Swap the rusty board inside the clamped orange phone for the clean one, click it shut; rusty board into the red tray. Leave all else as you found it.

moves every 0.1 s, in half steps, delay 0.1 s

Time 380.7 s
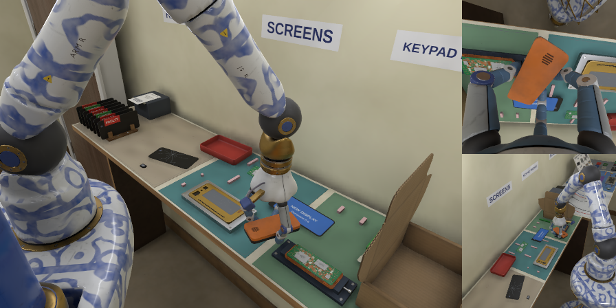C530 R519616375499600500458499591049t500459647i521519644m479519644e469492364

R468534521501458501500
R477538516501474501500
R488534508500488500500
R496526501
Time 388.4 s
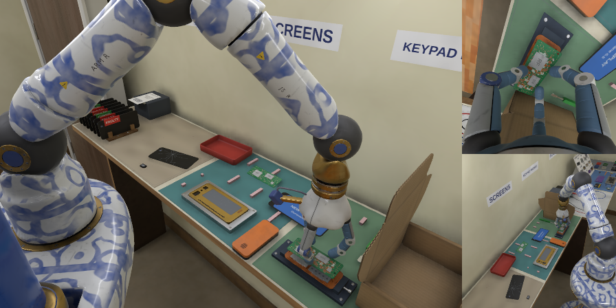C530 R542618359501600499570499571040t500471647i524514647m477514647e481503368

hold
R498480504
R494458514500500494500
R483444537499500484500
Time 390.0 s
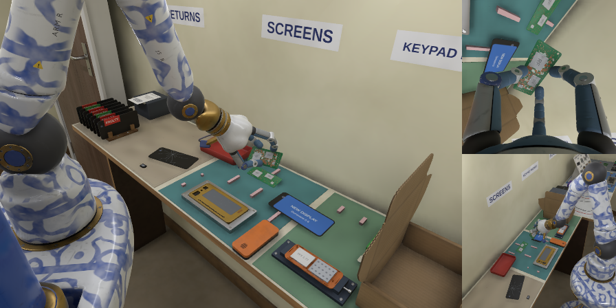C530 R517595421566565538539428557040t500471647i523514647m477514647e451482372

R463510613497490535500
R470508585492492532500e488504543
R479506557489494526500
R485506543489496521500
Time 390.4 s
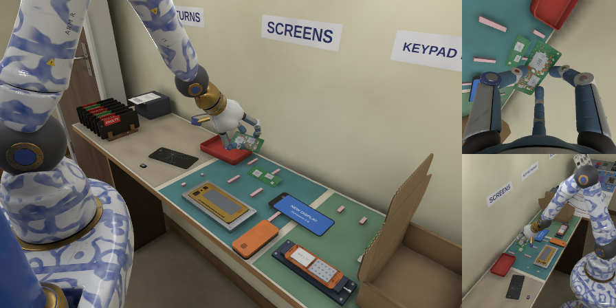C530 R509597443548578540551438560040t500471647i523514647m477514647e450483382

R485504543489496518500
R485500543489496518500e454516575
R482508560482496528500e461534590
R474520584469498537500e474564619
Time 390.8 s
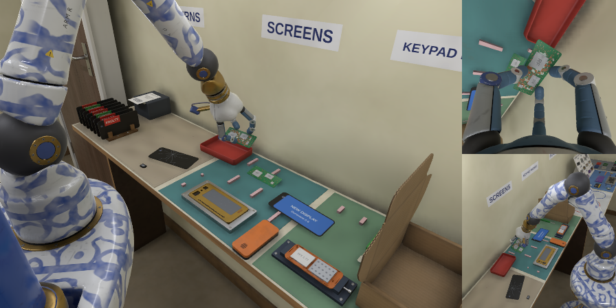C530 R505599452533588535558452566040t500471647i523514647m477514647e440485397

R466536599460498539500e492592627
R465552600457498536500
R468562584468498527500
R475568558481498518500
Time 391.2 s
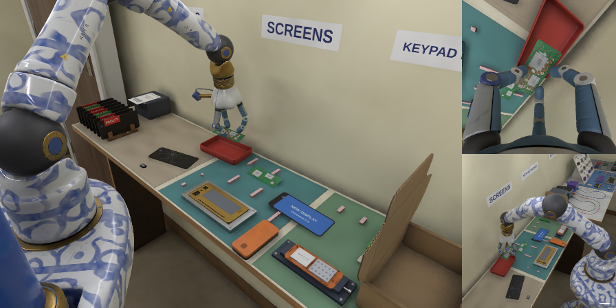C530 R497607471506599508566490575040t500471647i523514647m477514647e438504424

R485558530491500508500
R497542511498500504500
R500524503
hold
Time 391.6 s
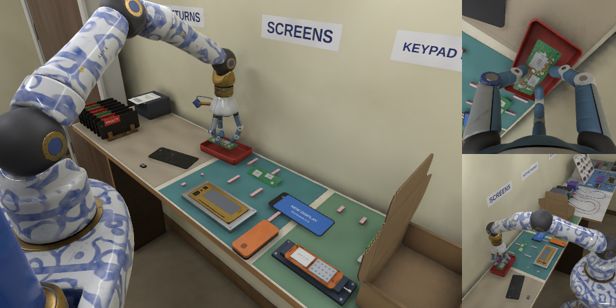C530 R494619480498600497566503575040t500471647i523514647m477514647e442519433

hold
R500498500
hold
hold
R493500510
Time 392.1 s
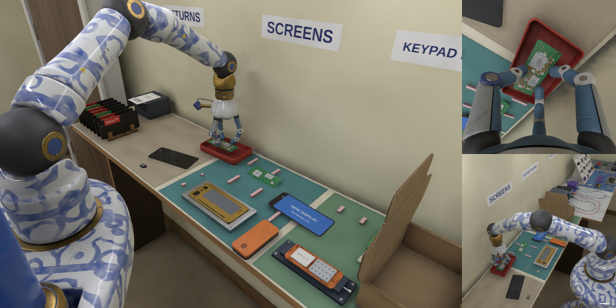C530 R494621480498600498566503575040t500471647i523514647m477514647e442520433

R486500521
R483500526
R483504526501498499500
R489516518
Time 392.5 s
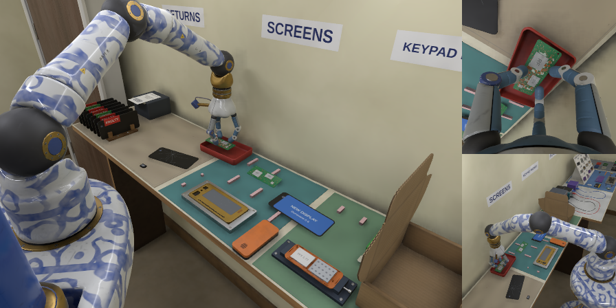C530 R491620483498600498566503575040t500471647i523514647m477514647e441521434

R495524507
R500524500
R500522500m502499499
R500522500t500501500i499499500
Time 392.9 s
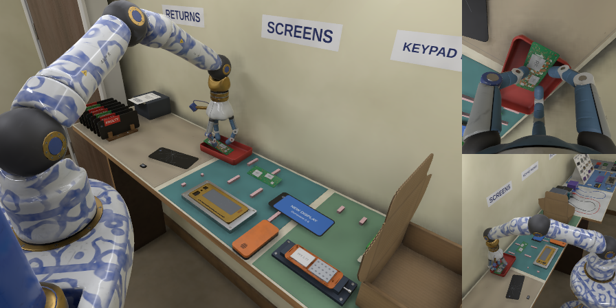C530 R490624486498600499565502576036t500473646i522513646m478513646e441524436

R500526500
Rt500497501i502499500m498501500
Rt500492502i507501500m493504501
Rt500489502i510503500m490506501
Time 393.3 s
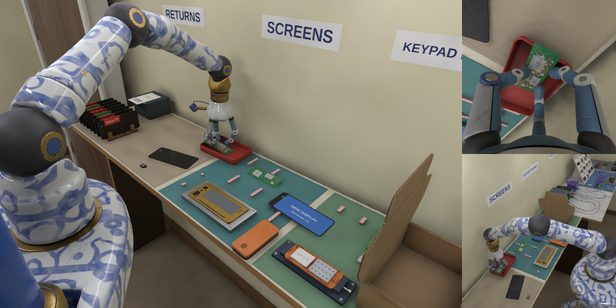C530 R490625485497600498565503576035t500475644i522516646m478513646e441525436

Rt500488503i509503500
Rt500486504
R500520500t500485505
Rt500483506i504501501
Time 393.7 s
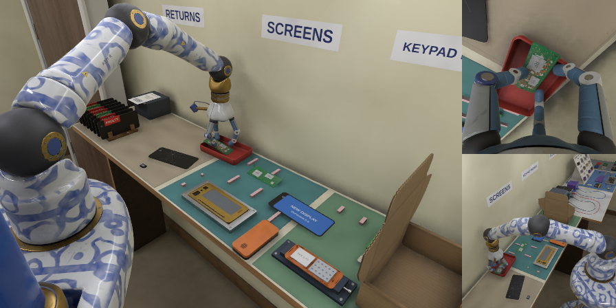C530 R490625486497600498565503576049t500472643i529518646m469518647e442525436

Rt500482506m499500500
R499522499500500497500t500481506i504501501
Rt500480506i504502501
Rt500479505i504502501
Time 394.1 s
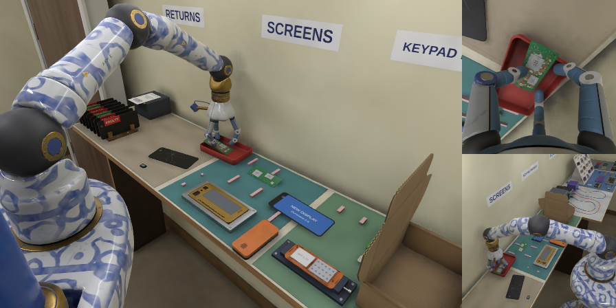C530 R490625486497600498565503576052t500470644i531518646m468518647e442525436

Rt500478505i504502501
Rt500478504
Rt500499500i502501500
R497504500t500495498i497499499m503499499
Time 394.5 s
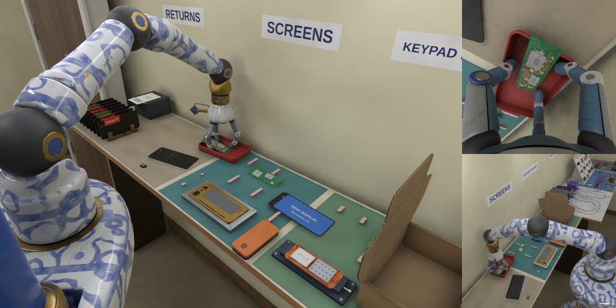C530 R490627486498600498565503576066t500451649i533518647m468518646e442526436

R497494500t500512496i480489493m520489493
R499482499t500530490i463479480m536479480
R501474499504498502500t500544481i456475466m543476466
R503474497507496505500t500532486i472484479m526485480
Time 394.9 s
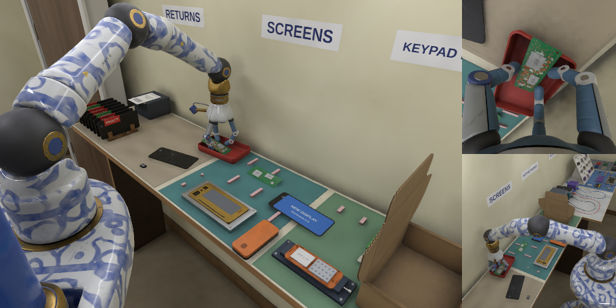C530 R490626486498600499565502576029t500464645i514509640m487508639e441524436

R504480496511494512500t500521492i485482490m508496501
R506484495518490519500t500513496i500485502m490507519
R509490492516490518500t500506497i509488506m485511519
R509492492514492512500t500505497i510488504
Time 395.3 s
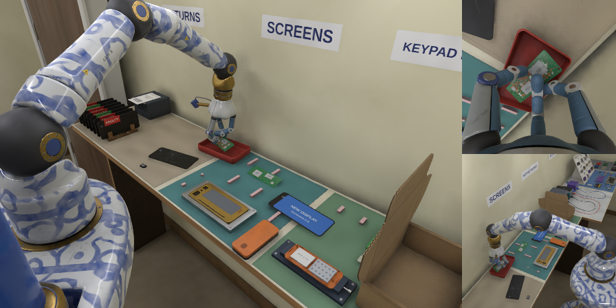C530 R490621485490599507561501579022t500470645i492513634m509492627e446520432

Rt500518492i495480490m506500495
R501498499t500531484i479475472m522490476
Rt500532482i478475471
Rt500532482i484475477m510496491
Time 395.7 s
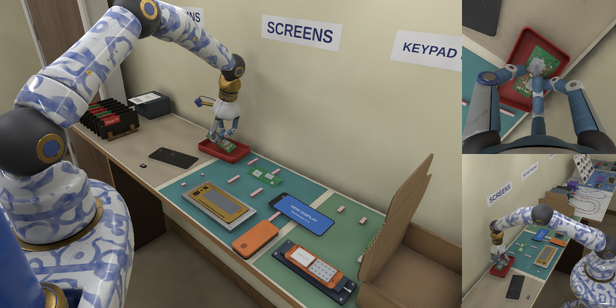C530 R491620484484598513558499581021t500469646i494512636m508493629e450518429

Rt500528483i501481496m495505511
Rt500521487i512488510m486511522
Rt500518489i524495516m475517524
Rt500522487i520491511m481514516
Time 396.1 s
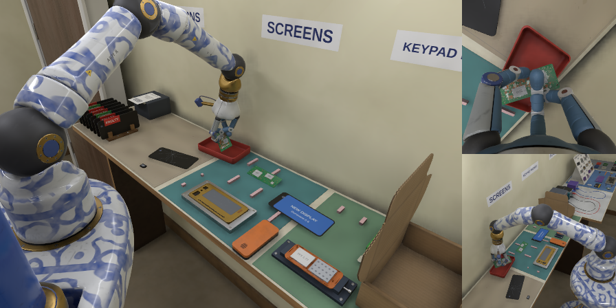C530 R491620484484598512558499581033t500475645i477507621m519486619e450518429

Rt500525486i511485501m491508505
Rt500516491i497479487m503502495
Rt500507496i489484482m501500498
R499502499t500456512i534514511m458525522
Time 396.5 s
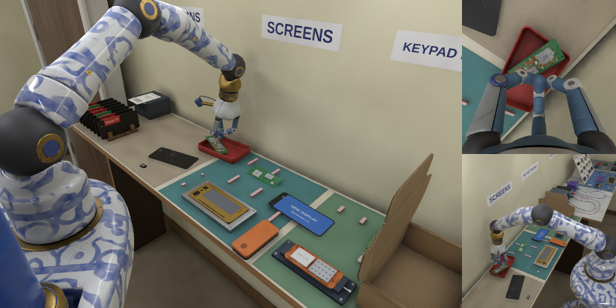C530 R491620484484598512558499581001t500491636i499505636m510494625e450518429

Rt500443511
Rt500457506i529513509
Rt500482499m484510504
Rt500494499
